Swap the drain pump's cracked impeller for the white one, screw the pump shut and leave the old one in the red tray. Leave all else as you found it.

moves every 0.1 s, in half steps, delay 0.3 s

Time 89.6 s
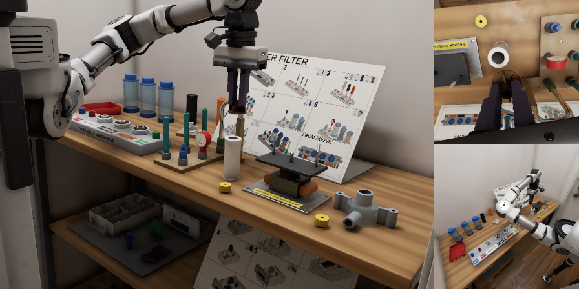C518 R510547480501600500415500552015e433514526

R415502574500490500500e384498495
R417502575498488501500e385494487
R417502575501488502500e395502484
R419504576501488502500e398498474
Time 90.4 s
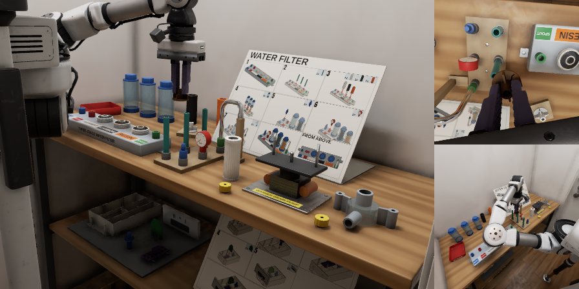C518 R478547509500600500408500538015e392514524

R424508582501490502500e440508470
R428508584500488500500e449516476
R428510584500488500500e456494468
R429512586501488502500e462490469
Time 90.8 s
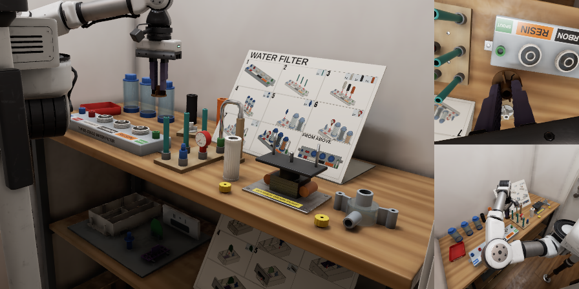C518 R460549528500600500405500530015e372515515

R429510586501488502500
R431512587500488500500
R429512589500488500500
R428512587503488500500
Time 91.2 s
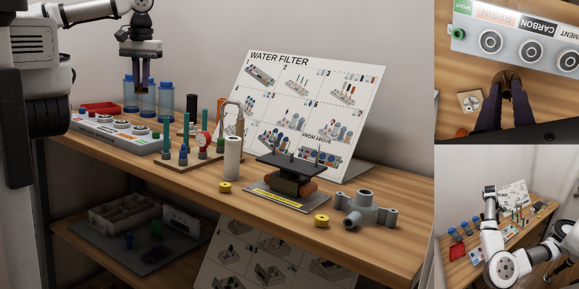C518 R445551545500600500402500522015e364515510

R429512586503488500500
R429512586500490500500
R431512587500490500500
R431512587501488502500
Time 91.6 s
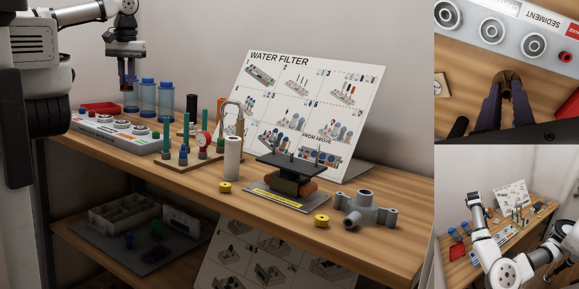C518 R433553561500600499401500514015e362518509

R431510587503488500500
R431510587503488500500
R432514586503488500500
R435524584501490502500
